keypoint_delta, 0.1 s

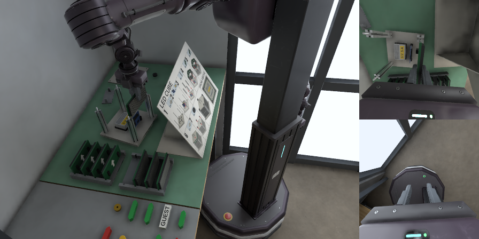R 479 1132 954, 0 100 0, 60 0 -80, 40. L -226 704 815, 0 100 0, 92 0 -39, 11. Base. Camera 1724, -6 72 69, 100 8 0

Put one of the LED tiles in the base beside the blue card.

R500500500 L499504501491500503512500495 B500500500
